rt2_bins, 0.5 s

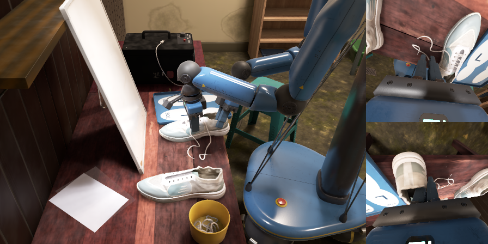R 383 72 58, 24 39 -89, -58 79 19, 9. L 450 197 120, -10 -7 -99, 48 -88 1, 11. Base. Camera 239 1090 825, 22 -77 -60, -96 -28 1

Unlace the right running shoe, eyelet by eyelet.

0 128 128 128 128 128 128 255 126 47 131 142 139 121 226 128 128 128
